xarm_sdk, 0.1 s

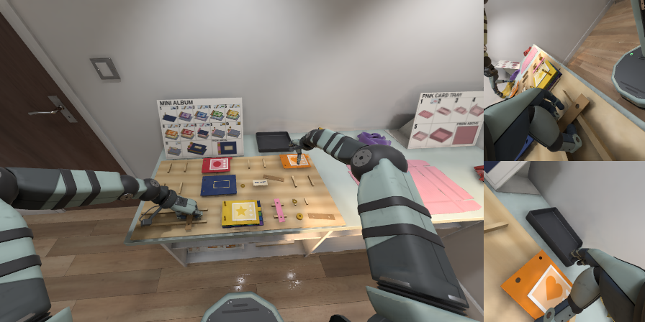R 714 -301 64, 1 1 -100, 100 2 1, 81, tips 13 -23 96, 18 103 96, 3 103 98, -10 103 94. L 431 175 19, 0 1 -100, 1 100 1, 20, tips 14 -17 90, 14 -62 91, 5 -37 62, -8 -34 56. Base. Camera 137 -5 615, 70 -4 -71, -6 -100 0
right.set_servo_cartesian([713.8, -300.9, 64.1, 179.6, -0.6, 90.9])
right.set_gripper_position(850)
right.move_thumb(12.6, -23.2, 95.6)
right.move_index(17.6, 102.5, 96.2)
right.move_middle(3.3, 103.0, 97.5)
right.move_ring(-10.5, 103.3, 93.9)
left.set_servo_cartesian([431.5, 175.1, 18.5, 179.5, -0.1, 179.5])
left.set_gripper_position(209)
left.move_thumb(13.6, -17.0, 90.4)
left.move_index(13.7, -61.9, 91.3)
left.move_middle(5.1, -36.8, 62.4)
left.move_ring(-8.2, -34.0, 55.9)
base.move(0.0, 0.0, 0.0)

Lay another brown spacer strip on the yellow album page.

right.set_servo_cartesian([713.9, -300.7, 64.1, 179.6, -0.7, 90.9])
right.move_thumb(12.9, -23.4, 95.4)
right.move_index(17.6, 103.1, 95.8)
right.move_middle(3.3, 102.2, 97.2)
right.move_ring(-10.4, 102.9, 93.7)
left.set_servo_cartesian([431.5, 175.2, 18.7, 179.5, -0.1, 179.5])
left.set_gripper_position(174)
left.move_thumb(14.1, -20.5, 90.4)
left.move_index(14.2, -58.4, 91.3)
left.move_middle(5.1, -36.9, 61.9)
left.move_ring(-8.2, -33.9, 55.9)
base.move(-0.1, 0.1, 0.0)
